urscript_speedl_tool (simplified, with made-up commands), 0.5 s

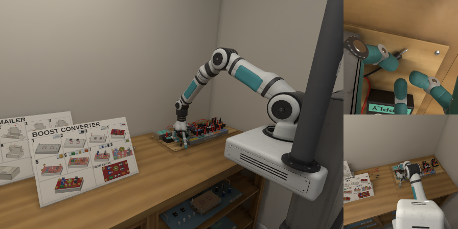R 81 522 1152, 2 100 0, -100 2 8, 22, tips 0 -19 133, 113 -37 129, 11 16 133, -11 15 133, -113 -37 129. Base. Camera 570, 1 28 96, 100 -4 0

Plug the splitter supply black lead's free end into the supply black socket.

speedl(in_tool([-0.022, -0.004, 0.061, 0.16, -0.13, -0.08]), a=5)
rq_move(220)
set_thumb([0.000, 0.000, 0.000])
set_index([0.000, 0.000, 0.000])
set_middle([0.000, -0.002, 0.000])
set_ring([0.000, 0.000, 0.000])
set_little([0.000, 0.000, 0.000])
set_base([0.000, 0.000, 0.000])
